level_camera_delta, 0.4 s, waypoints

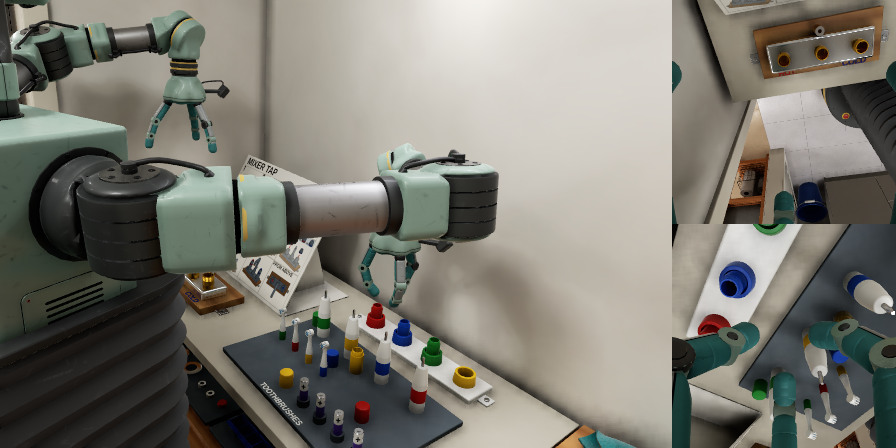R 132 448 886, 1 100 1, -77 2 -64, 40, tips 0 -28 147, 25 14 147, -24 14 147. L -332 255 1212, 0 100 0, 85 0 -52, 142, tips 0 82 147, 71 -41 147, -71 -41 147. Base. Camera 593, 2 34 94, 100 -7 0

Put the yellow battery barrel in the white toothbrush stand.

R447525439500530502500t500500500i500500500m499500500 L500500500 B500500500
